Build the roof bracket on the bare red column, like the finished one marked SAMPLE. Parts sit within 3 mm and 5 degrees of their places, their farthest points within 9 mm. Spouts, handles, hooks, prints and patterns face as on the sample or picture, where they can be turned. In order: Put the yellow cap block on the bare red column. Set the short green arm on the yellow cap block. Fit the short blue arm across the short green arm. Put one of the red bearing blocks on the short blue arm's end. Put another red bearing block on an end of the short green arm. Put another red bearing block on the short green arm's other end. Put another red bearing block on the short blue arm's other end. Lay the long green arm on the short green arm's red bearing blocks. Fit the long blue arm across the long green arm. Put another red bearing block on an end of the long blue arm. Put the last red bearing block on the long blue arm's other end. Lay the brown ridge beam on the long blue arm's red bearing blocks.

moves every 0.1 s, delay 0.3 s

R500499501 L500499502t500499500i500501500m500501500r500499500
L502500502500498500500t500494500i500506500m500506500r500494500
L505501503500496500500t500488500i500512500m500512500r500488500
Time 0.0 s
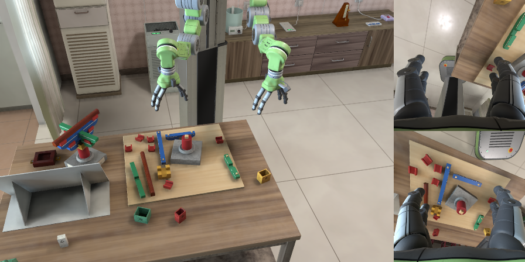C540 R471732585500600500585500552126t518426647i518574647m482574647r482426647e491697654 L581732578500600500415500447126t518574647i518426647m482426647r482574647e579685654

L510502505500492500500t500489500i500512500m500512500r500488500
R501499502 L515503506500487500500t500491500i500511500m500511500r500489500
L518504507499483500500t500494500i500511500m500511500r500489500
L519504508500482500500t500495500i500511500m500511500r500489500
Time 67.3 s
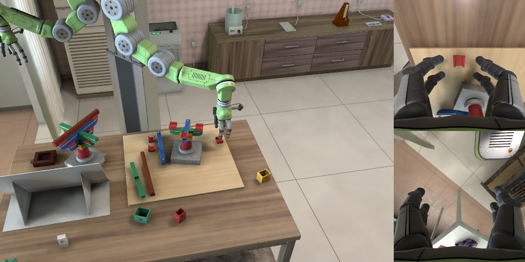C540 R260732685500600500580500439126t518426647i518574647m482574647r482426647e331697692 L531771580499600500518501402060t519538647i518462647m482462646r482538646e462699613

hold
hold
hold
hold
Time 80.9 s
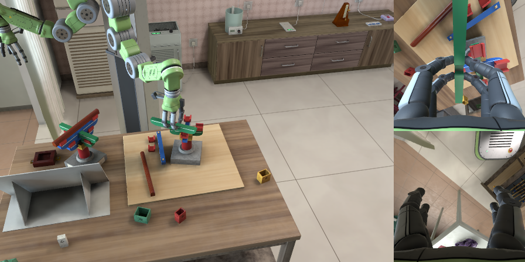C540 R260732685500600500580500439126t518426647i518574647m482574647r482426647e331697692 L478734548499600500534500594013t519514646i518485645m482486645r482514645e438699607

L509504509500494500500
L504503504
L501502501
hold
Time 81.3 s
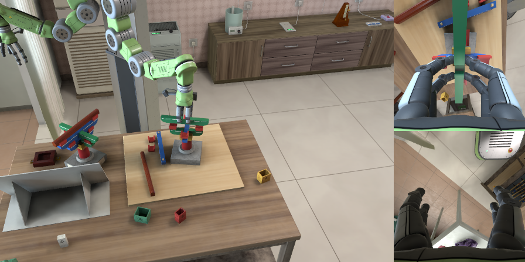C540 R260732685500600500580500439126t518426647i518574647m482574647r482426647e331697692 L489735557498600500512500599013t519514646i518485645m482486645r482514645e441699609

hold
hold
L500503501
L500506501
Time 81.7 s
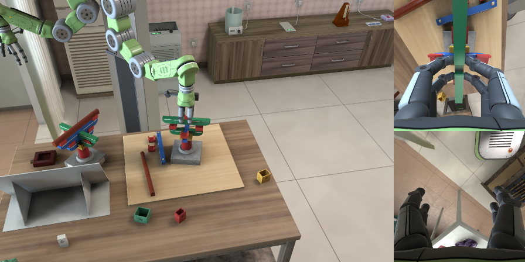C540 R260732685500600500580500439126t518426647i518574647m482574647r482426647e331697692 L490736557498600500510500599013t519514646i518485646m482486645r482514645e441700609

L500507501
L500507501501499499500e498502502
L500508501e497501502
L499508501500500500500e498503502
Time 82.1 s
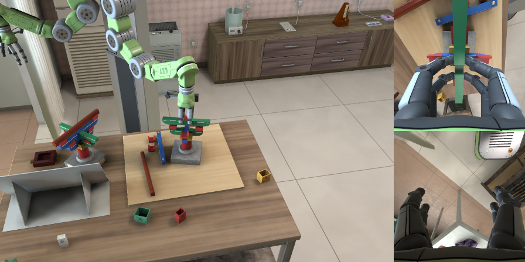C540 R260732685500600500580500439126t518426647i518574647m482574647r482426647e331697692 L490738557498600501510500599013t519514646i518485645m482486645r482514645e441701609

L499508501e498504502
L499510502e498503502
L499513501
L499516501
